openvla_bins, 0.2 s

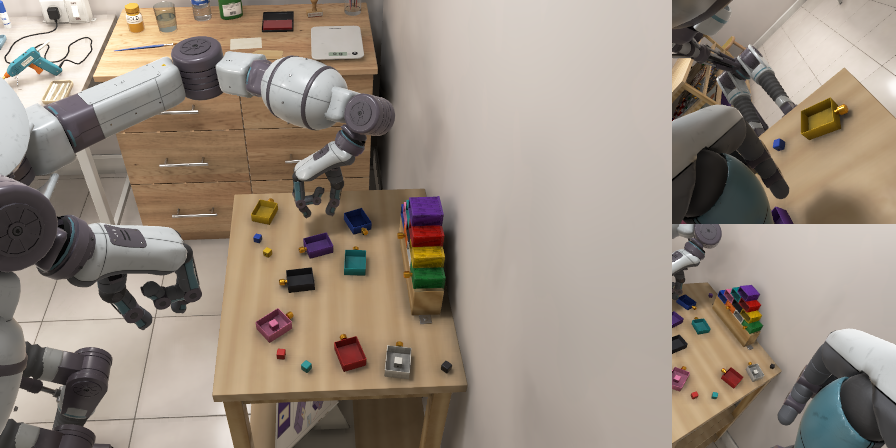R -218 105 799, 1 72 69, 89 -32 33, 11, tips 21 35 153, 23 80 154, 9 54 92. L -39 -34 1433, 4 84 54, 99 -10 9, 16, tips 21 -32 153, 23 -84 155, 9 -55 93. Base. Camera 1834, -1 -72 -69

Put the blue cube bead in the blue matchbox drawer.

128 128 128 128 128 128 25 128 128 128 128 128 128 128 128 128 89 137 123 142 149 148 25 128 126 128 128 131 128 128 128 127 128 128 128
